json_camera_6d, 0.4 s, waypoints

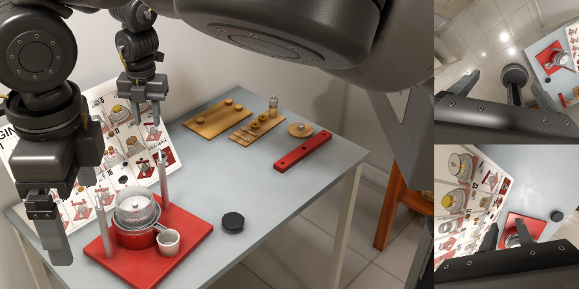R -171 -60 1212, 2 79 61, 99 7 -13, 37. L -158 75 550, 3 79 61, 1 -61 79, 110. Base. Camera 909, -2 -79 -61
{"right": {"position": [-0.171, -0.060, 1.212], "rotation": [0.145, -0.604, 0.784, 0.989, 0.071, -0.129], "gripper": 0.037}, "left": {"position": [-0.158, 0.075, 0.550], "rotation": [-1.000, 0.015, 0.024, 0.010, -0.611, 0.792], "gripper": 0.110}, "base": [0.000, 0.000, 0.000]}

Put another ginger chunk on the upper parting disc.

{"right": {"position": [-0.091, -0.137, 1.314], "rotation": [0.337, -0.581, 0.741, 0.941, 0.184, -0.283], "gripper": 0.037}, "left": {"position": [-0.158, 0.075, 0.550], "rotation": [-1.000, 0.014, 0.023, 0.009, -0.610, 0.792], "gripper": 0.110}, "base": [0.000, 0.000, 0.000]}
